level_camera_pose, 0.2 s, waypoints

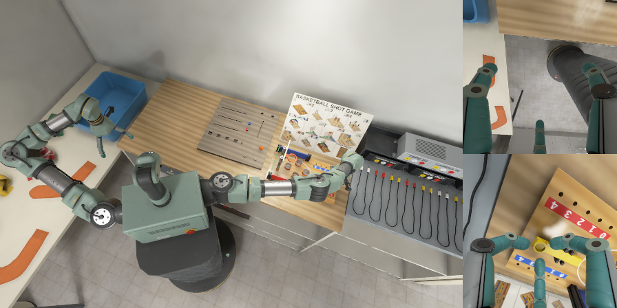R 543 1225 514, 0 100 1, -93 0 37, 36, tips 0 -26 132, 22 13 133, -23 13 133. L -540 948 599, 0 100 0, 97 0 23, 142, tips 0 82 147, 71 -41 147, -71 -41 147. Base. Camera 1277, 0 87 49, 100 0 0
R636806378500600501407500537036t500500500i500500500m500500500 L365737400500600500597500523142t500500500i500500500m500500500 B500500500

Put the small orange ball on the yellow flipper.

R636793378500600501407500537036t500500501m501500500
